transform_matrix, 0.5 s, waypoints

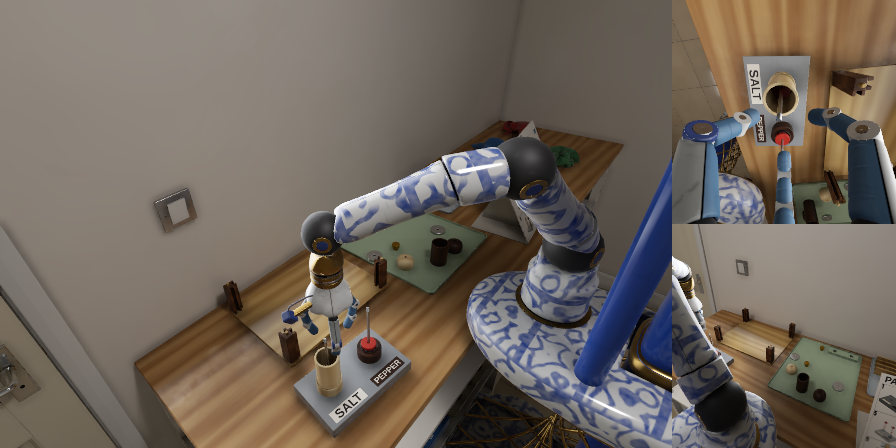R 348 445 186, 0 0 -100, 81 -59 0, 63, tips 0 -39 147, 34 20 146, -34 20 146. Base. Camera -47 794 812, 59 -58 -56, -72 -69 -6
matrix: 0.591 0.806 0.003 0.348 0.806 -0.591 0.004 0.445 0.004 0.000 -1.000 0.186; gripper: 0.063; thumb: 0.000 -0.039 0.147; index: 0.034 0.020 0.146; middle: -0.034 0.020 0.146
base: 0.000 0.000 0.000

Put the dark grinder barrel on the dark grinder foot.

matrix: 0.591 0.806 0.000 0.369 0.806 -0.591 -0.002 0.255 -0.001 0.001 -1.000 0.241; gripper: 0.064; thumb: 0.000 -0.040 0.147
